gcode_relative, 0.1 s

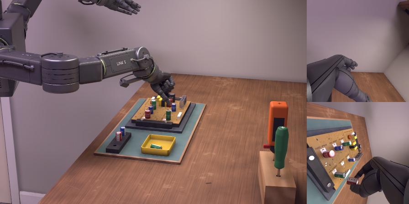R 610 -154 926, 52 -18 -84, 30 95 -2, 5, tips 13 26 104, 13 51 105, 5 37 54, -8 34 49, -18 33 44. L 528 241 1156, 83 -33 -45, -34 -94 7, 81, tips 13 10 103, 18 -89 104, 3 -89 105, -11 -90 102, -24 -88 86. Camera 402 -1690 1480, 10 94 -34, 99 -10 0

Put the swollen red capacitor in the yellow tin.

T1 G91 G1 X-5.9 Y-24.4 Z-2.0 A0.7 B3.0 C3.5 S0.0
T2 G91 G1 X0.0 Y-0.6 Z0.1
